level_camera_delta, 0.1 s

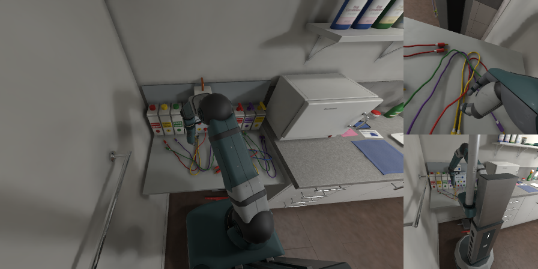R -33 708 557, 33 85 41, -32 51 -80, 13, tips 15 27 124, 15 66 126, 6 44 74. Base. Head -10 49. Camera 1661, 0 76 65, 100 0 0

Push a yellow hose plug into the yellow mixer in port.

R497496517522522508501t500500500i500500500m500500499 B500500500 E499500
